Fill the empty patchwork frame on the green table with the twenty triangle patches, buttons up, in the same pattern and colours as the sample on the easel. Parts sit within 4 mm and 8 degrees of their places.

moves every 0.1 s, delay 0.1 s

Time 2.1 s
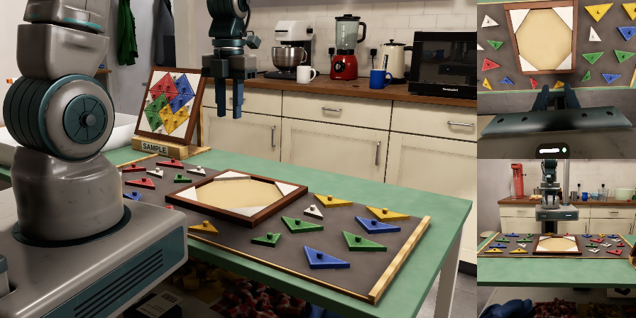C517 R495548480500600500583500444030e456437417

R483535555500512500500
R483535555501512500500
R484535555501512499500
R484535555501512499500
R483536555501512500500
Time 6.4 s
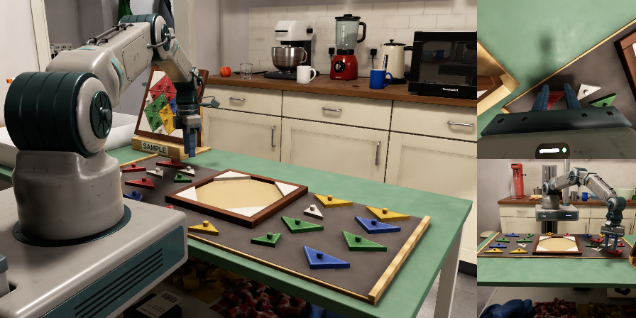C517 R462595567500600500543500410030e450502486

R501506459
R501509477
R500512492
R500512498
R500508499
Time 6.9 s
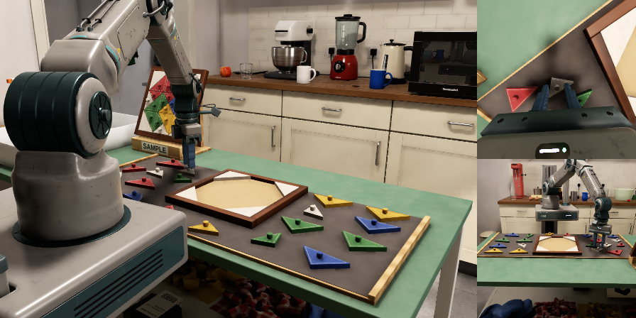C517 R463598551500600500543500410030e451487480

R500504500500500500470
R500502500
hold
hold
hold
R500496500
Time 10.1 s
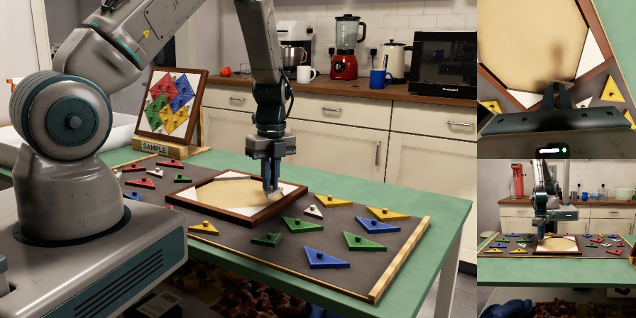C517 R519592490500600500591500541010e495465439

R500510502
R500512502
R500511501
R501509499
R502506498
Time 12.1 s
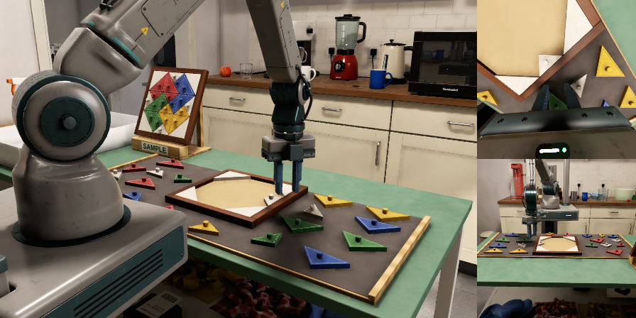C517 R530590477500600500596500527030e499463431

R534500454500516500500e514501471
R534501454500515500500e515504472
R533504455500515500500
R530506459500514500500
R526508465500512500500
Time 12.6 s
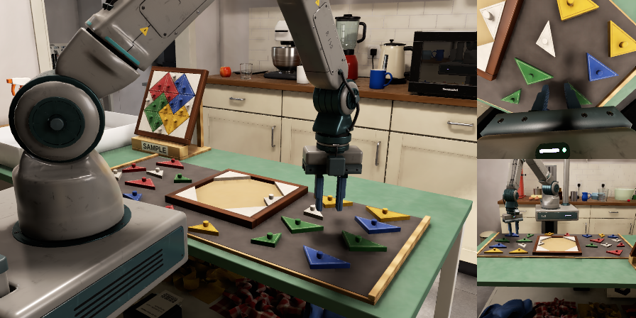C517 R549591453500600500600500499030e506464417

R520508473500508500500
R514506481500506500500
R507504490
R503502496
R501500499
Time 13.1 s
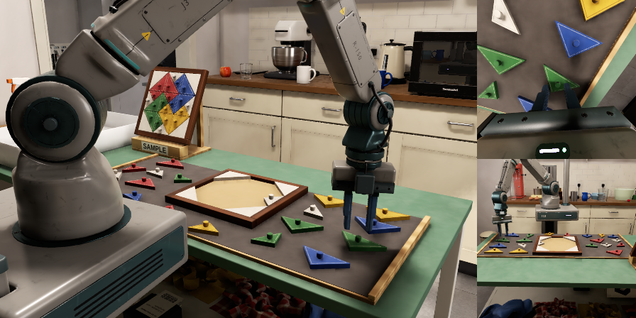C517 R559594440500600500599501484030e512467411

hold
R500500500500501500500
hold
hold
R500505499
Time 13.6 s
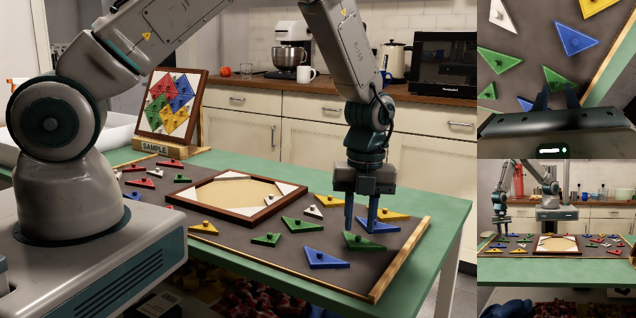C517 R559594440500600500599500484030e512468411

R500510499
R500513500
R500512500
R500508500
R500504500499500499470
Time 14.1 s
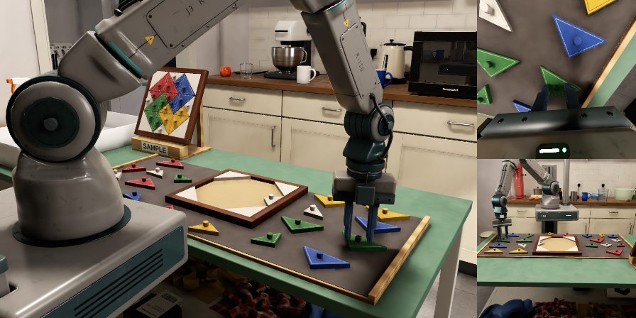C517 R560600440500600500599501484030e514470412

hold
R500500500500500500500
hold
R500499500
R500494500
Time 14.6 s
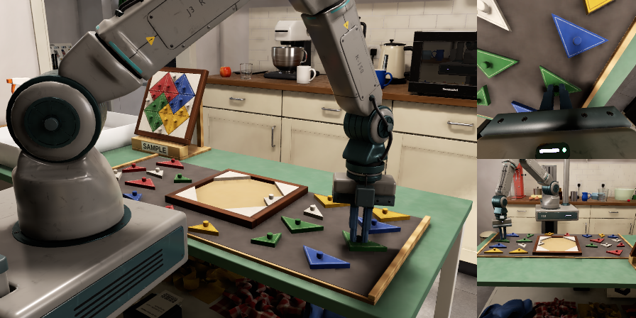C517 R560600440500600500599500483010e514471413

R499487502
R496480507500501500500
R491477516500504500500
R484480529500507500500
R479485540500510500500
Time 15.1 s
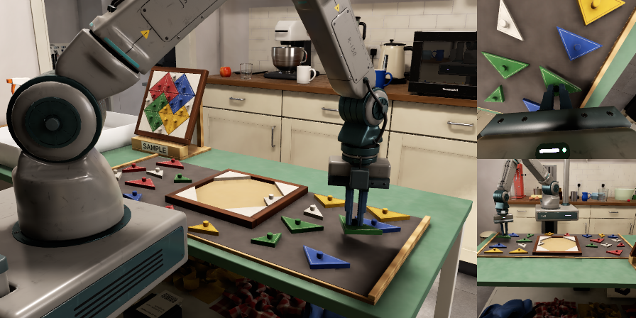C517 R557592445500600500598500480010e510466413

R474491550500512500500
R470495555500513500500
R468497558500514500500
R468499559500515500500
R469500559500514500500
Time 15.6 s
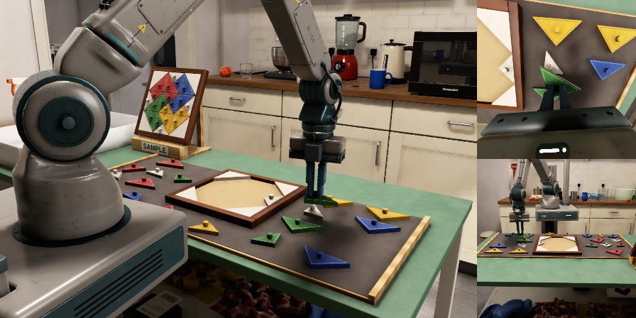C517 R541588472500600500590500457010e499463430

R469500558501514500500
R470501555501513500500
R473503550500512500500
R479505540500510500500
R484506530501508500500
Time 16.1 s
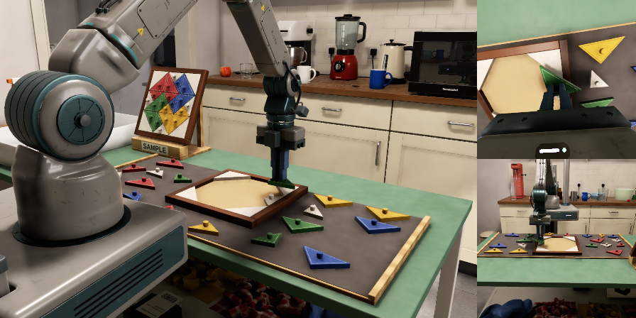C517 R524589500500600500577500437010e489466449

R490507518501505500500
R495507510
R498505504
R499502501500500500500
R500501500
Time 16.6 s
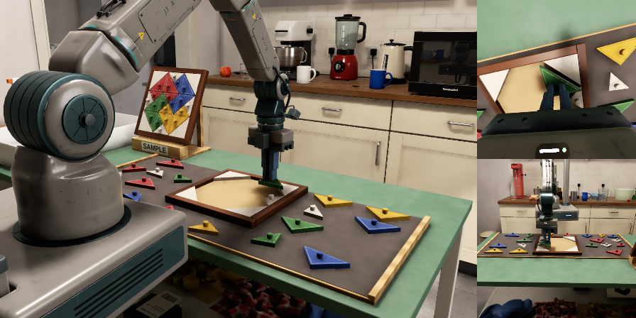C517 R520592507500600500573500432010e486470455

hold
hold
hold
R500504500500501500500
R500509500500502500500
R500511500
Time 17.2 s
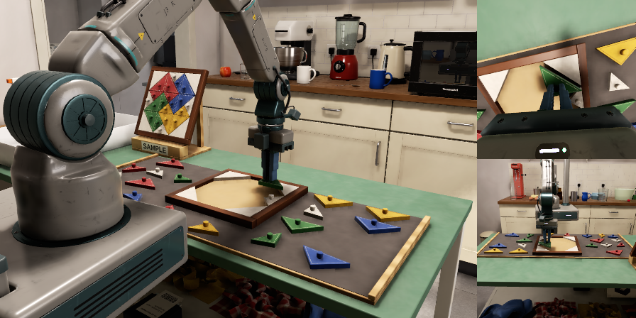C517 R520593507500600500573500432010e486471456

R501511499
R502508499
R503506500
R503504500
R502502500500500500514
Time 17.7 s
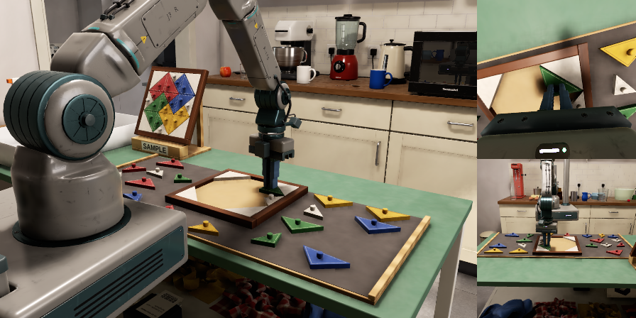C517 R521598507500600500572500431010e487474457

hold
hold
R500500500
R499498500
R500492500
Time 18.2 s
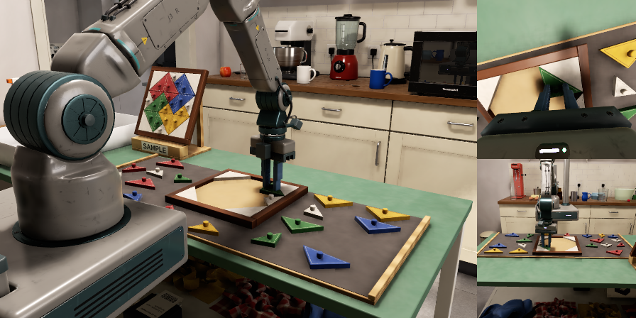C517 R521598507500600500572500431024e488475458

R501486499
R505485492500502500500
R511487482500504500500
R522490468500507500500
R530495457500509500506
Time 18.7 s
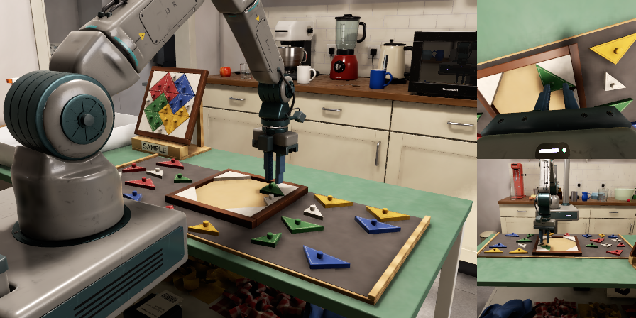C517 R523593504500600500570500429024e487470454

R533501452500510500500
R532505453500511500500
R526506462500509500500
R518506473500506500500
R510504485
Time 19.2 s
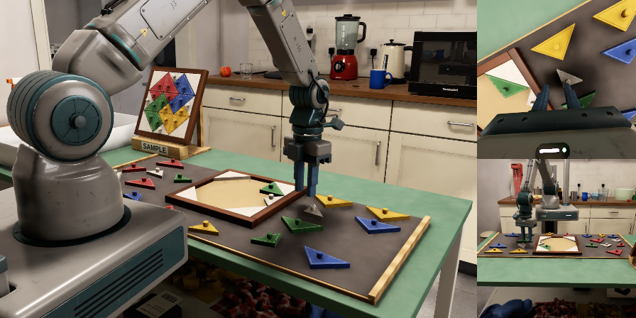C517 R540593482500600500556500417030e496468443

R504502494499501500500
R501500498
R500500500
hold
hold
R500506500
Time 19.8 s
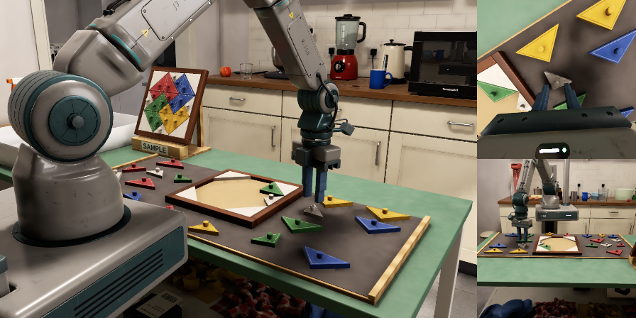C517 R543594478500600500554500416030e498469442

R500512500
R500515500
R500513500
R500508500
R500504500501500500470
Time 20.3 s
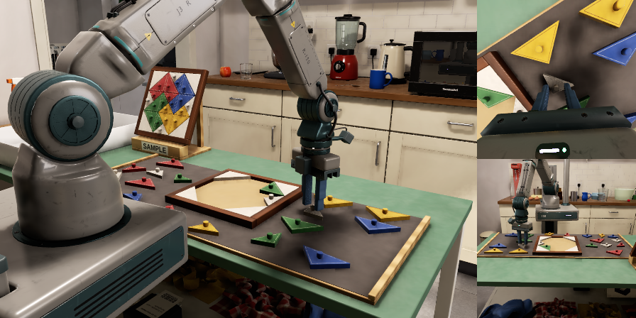C517 R543599478500600499554500416030e500472443

hold
hold
hold
R500499500
R500494500
R500486501
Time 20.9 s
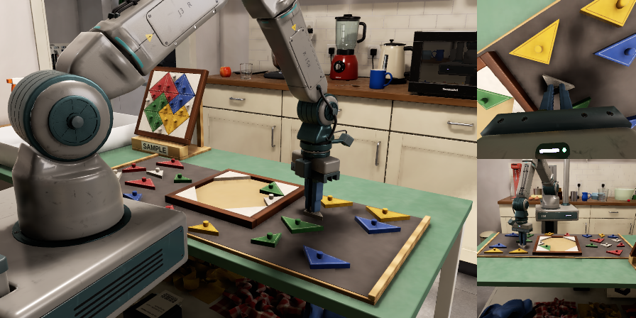C517 R543600478500600500554500416010e500472443

R497479506500497500500
R492477513500493500500
R486480523499488500500
R480485533499483500500
R475491542500478500500
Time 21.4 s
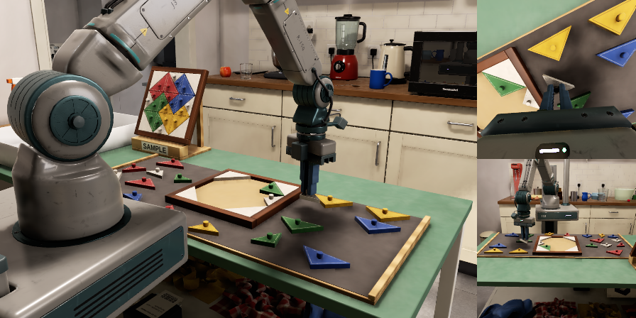C517 R540591483500600500562500422010e495467443

R472495547500476500500
R471498548500475500500
R472499548500475500500
R473501546501477500500
R476503542501479500500
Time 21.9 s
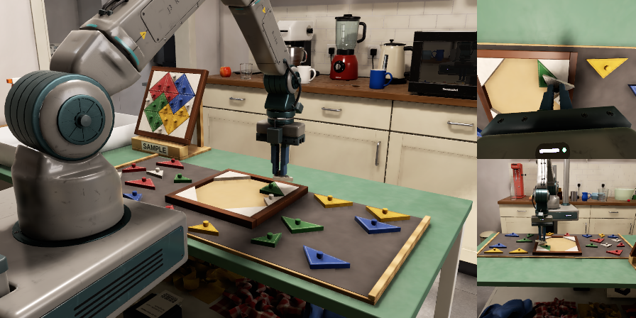C517 R524588506500600500590500456010e489470452

R481505533500482500500
R485506525500487500500
R491507515500492500500
R495507509500496500500
R498506503500498500500
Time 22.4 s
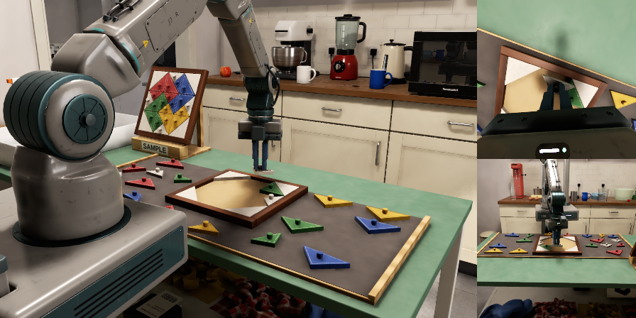C517 R514590522500600500599500483010e486476460

R499503501
hold
R500500500
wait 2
R500504499
R500509499
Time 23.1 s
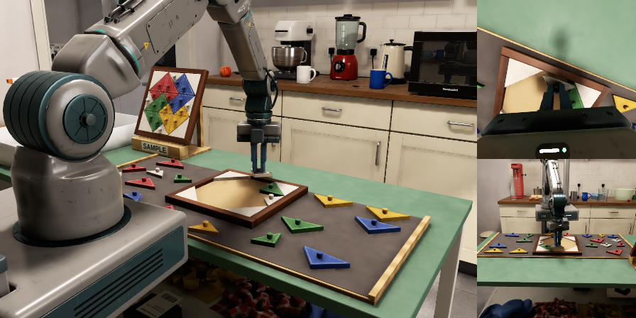C517 R513592523500600500599500485010e486477461

R500511499
R500511500
R501509501
R503506502
R502503501
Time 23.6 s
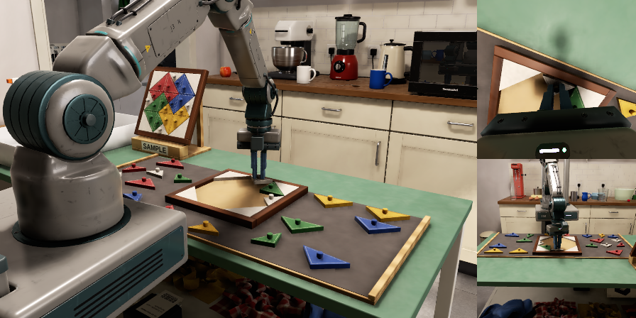C517 R514597523500600500599500485010e487480462

R501502500500500500514
hold
hold
hold
R500499500
R500493500
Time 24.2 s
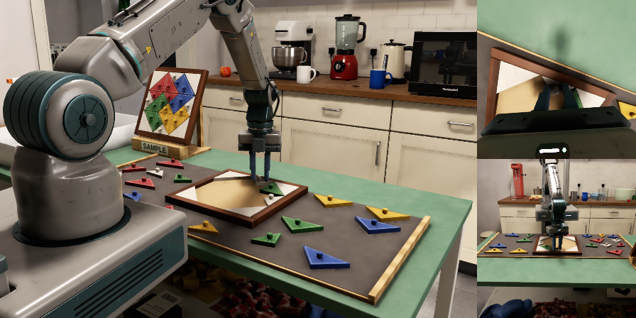C517 R514598523500600500599500485024e488481463

R501486499
R505484495500501500500
R512486490500502500500e507491487
R522489483500503500500e513493484
R531492475500504500506e515494482
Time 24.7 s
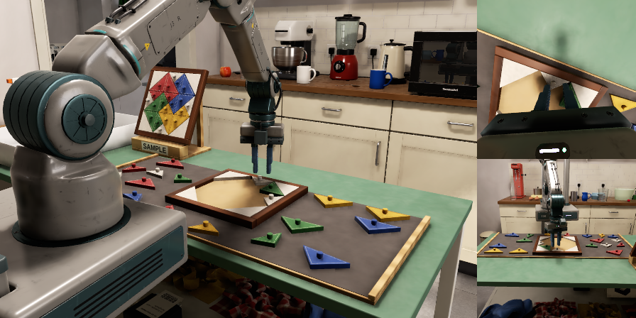C517 R517592522500600500599500483024e488478459

R538495469500505500500e517496481
R543497466500506500500e519499480
R545500464500506500500
R545503464500506500500
R541506468500505500500
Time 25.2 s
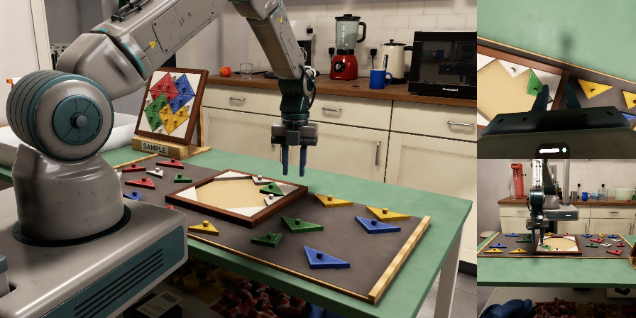C517 R538590506500600500597500474030e498476449

R535508473500505500500
R526508479500504500500
R518506485
R510503492500501500500
R504502497
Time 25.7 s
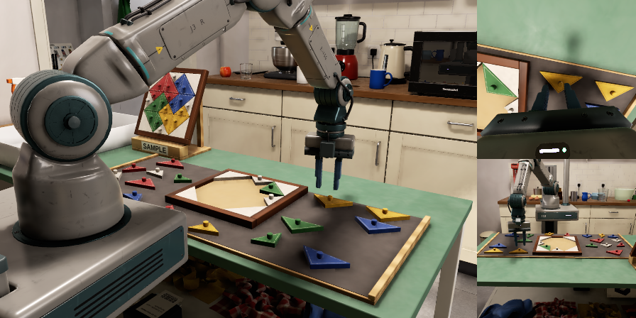C517 R555594494500600500594500467030e507481443

R501501499
R500500500
hold
hold
R499506500
R499512500
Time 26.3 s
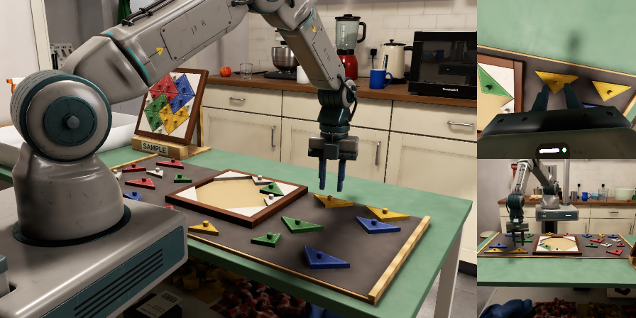C517 R556594493500600500594500466030e508481443

R500515500
R501512501
R500508500
R500504500500500500469
hold
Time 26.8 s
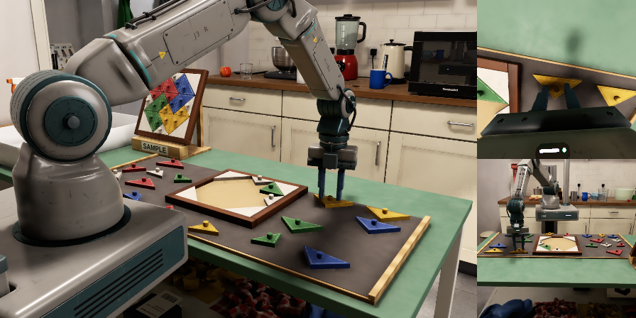C517 R556600493500600500594500466030e509485444

R500500500
hold
R500499500
R500493500
R499486500
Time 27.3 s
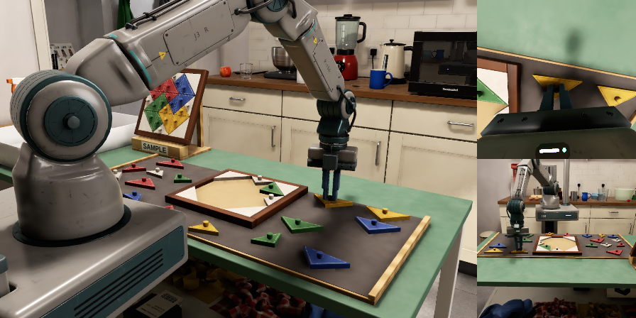C517 R556600493500600500594500466010e509485444

R493480503500498500500
R486477507500495500500
R476479514500491500500
R466484519500488500500
R458491524500485500500
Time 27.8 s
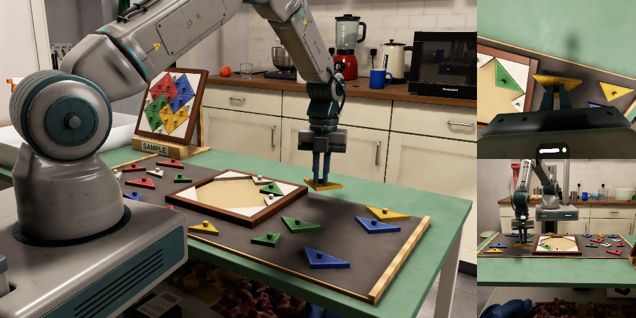C517 R548590497500600500597500476010e504477443

R453495527500483500500
R450498529500482500500
R450499528500482500500
R450500528500483501500
R451500528500483501500
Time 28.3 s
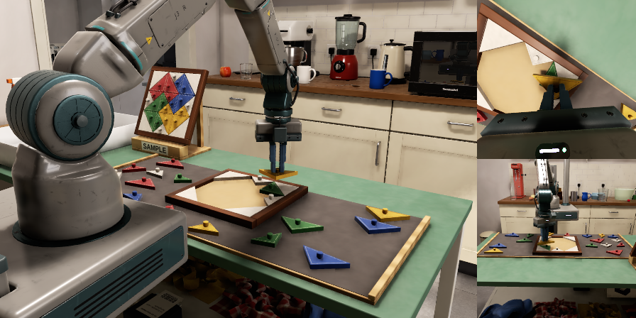C517 R522588510500600500600500507010e494471449

R453501527500483500500
R457502524500484500500
R466505519500488500500
R475507514500491500500
R484507509500494500500
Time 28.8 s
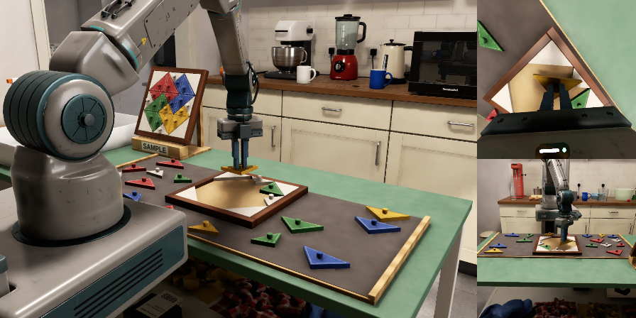C517 R500589522500600500594500534010e485471457

R491507505
R497505502500499500500
R500503501
R500501500
hold
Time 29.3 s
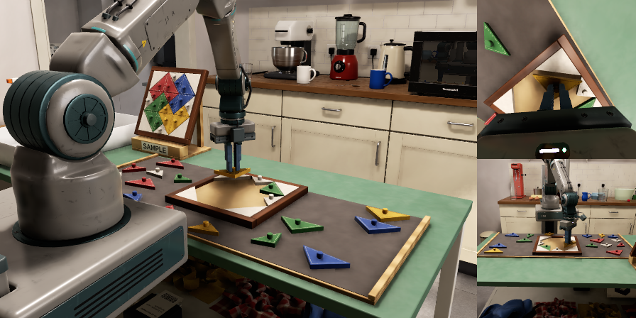C517 R496592524500600500593500538010e483473460

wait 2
R501505500
R501510500500499500500
R501512500
R500510500
R500508502
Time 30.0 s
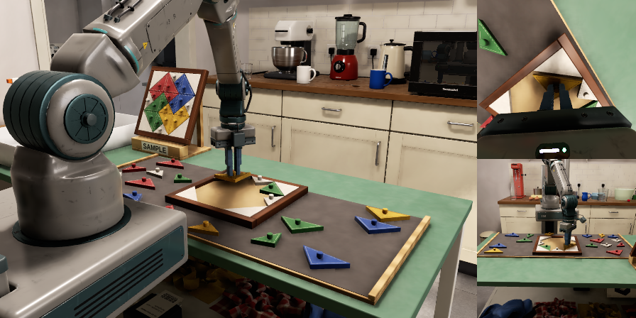C517 R496595524500600500592500538010e484476461

R500506503
R500503503
R500502501500500500514
hold
hold
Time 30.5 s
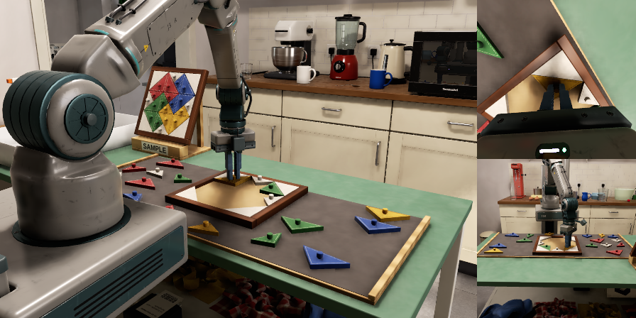C517 R496598525500600500592500538010e484478463

hold
R500499500
R500493500
R498486500
R492483502
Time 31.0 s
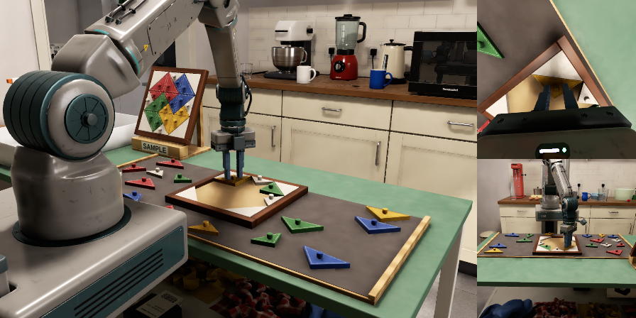C517 R496597525500600500592500538024e484477463

R483485504
R469490508
R456492512500500500506
R445495515
R439497516
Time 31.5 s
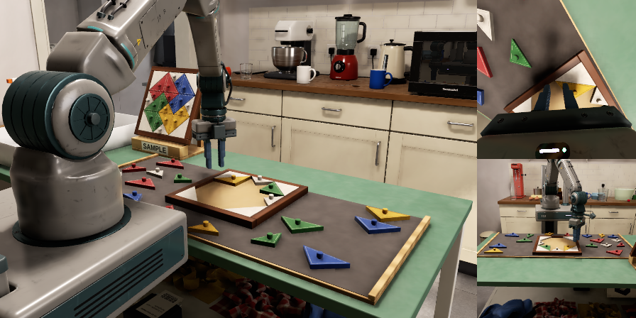C517 R481590528500600500592500538030e476472463

R436499517
R435499517
R435500517
R436500517
R436502516
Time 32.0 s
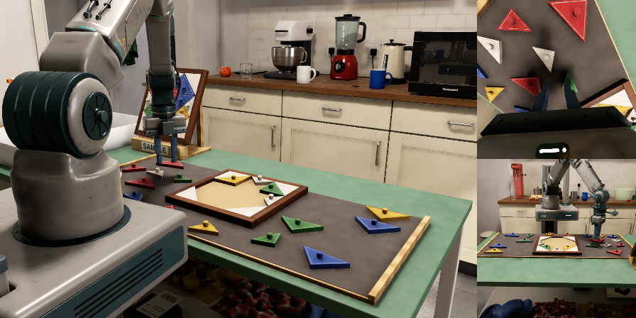C517 R446590536500600500592500538030e458472470

R437504516e469512513
R443506515501500500500
R451508513
R462508510
R473507507
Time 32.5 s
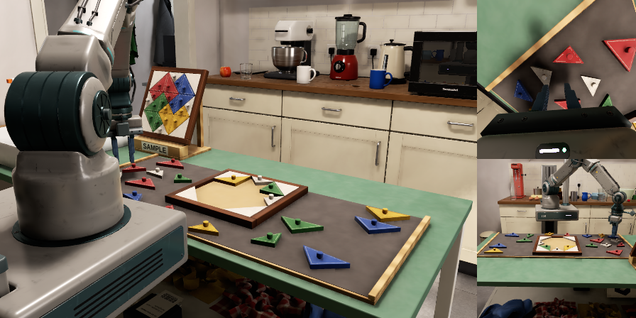C517 R416593542500600500592500538030e440479476

R486504504
R494502501
hold
hold
hold
R499505500
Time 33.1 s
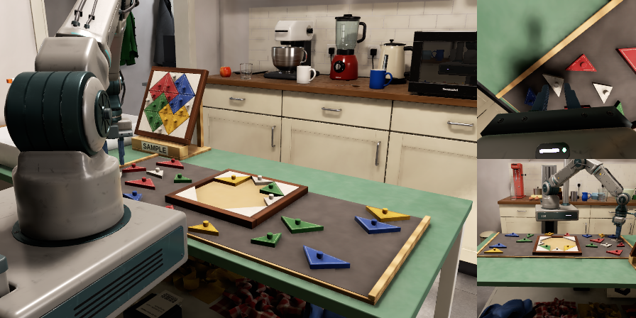C517 R410595544500600500592500538030e436482478

R499511499
R499513499
R500512500
R500508500
R500504500500500500470
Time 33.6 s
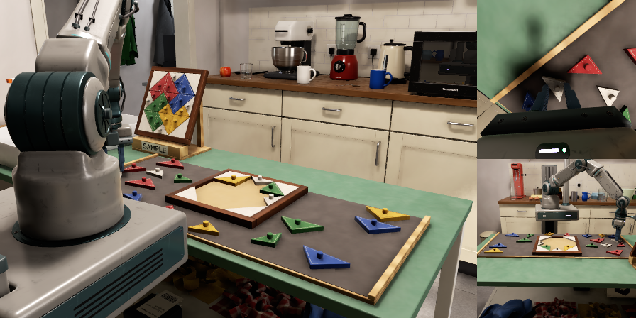C517 R410600543500600500592500538030e435485480

hold
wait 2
R500500500
R500494500
R501486499
R508479497500504500500
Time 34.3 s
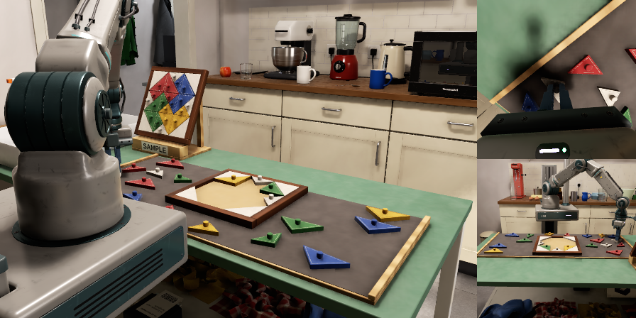C517 R409600543500600500592500538010e435485480

R516477493500510500500
R529480488500518501500
R541484483500525500500
R551490479500530500500
R557495476500534500500
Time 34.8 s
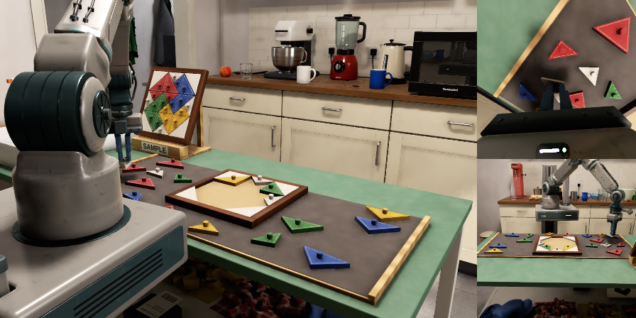C517 R421589539500600500599500514010e440474474

R560498475500536500500
R560499475499537500500
R559499475499537500500
R559500476500536500500
R556501477500533500500
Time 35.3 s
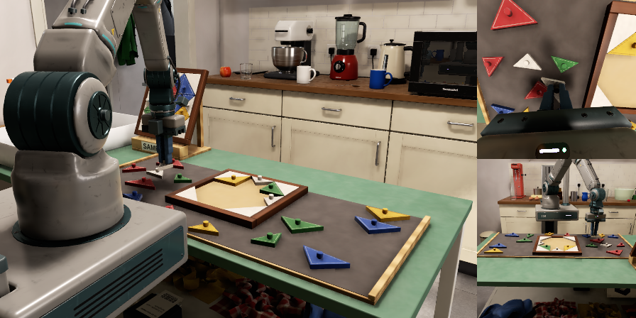C517 R453588527500600500587500450010e451466466

R551502479500530500500
R541504483500525500500
R530506487500519499500
R519508492500512499500
R510508496500506500500
